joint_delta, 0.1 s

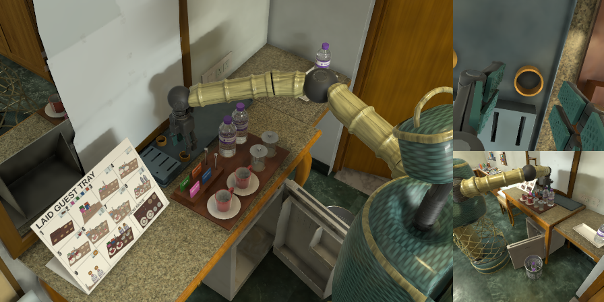R joints 96 12 71 61 105 78 -49, 931 26 839, -1 0 -100, -99 -11 1, 62. Torso joints 568. Base. Camera -106 762 2178, 50 -46 -74, -68 -74 0

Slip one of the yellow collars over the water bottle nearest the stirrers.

R489506494503494488498490 B500500500
